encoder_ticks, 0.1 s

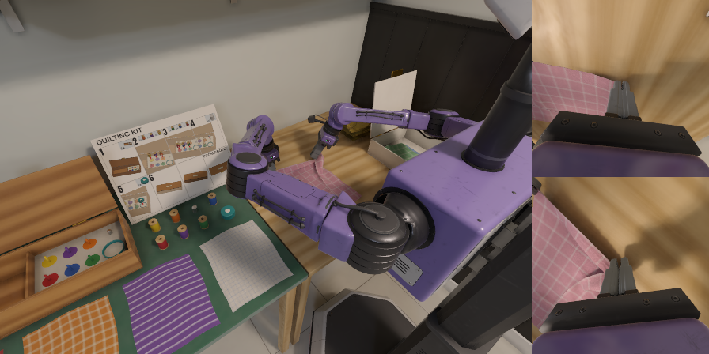R joints 65 37 108 89 -83 -81 -158, 586 -94 39, 21 34 -92, 77 -64 -5, 6. L joints 89 25 76 67 -49 -87 -26, 594 116 35, -7 -17 -98, 100 0 -7, 2. Torso joints 691. Base. Camera -65 541 717, 64 -38 -67, -53 -85 -2
2787,2465,3276,3059,1104,1123,246,6,3066,2336,2907,2812,1493,1063,1756,2,691,0,0,2048

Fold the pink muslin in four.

2788,2464,3276,3057,1105,1123,245,5,3044,2300,2906,2742,1516,1045,1728,3,691,0,0,2048
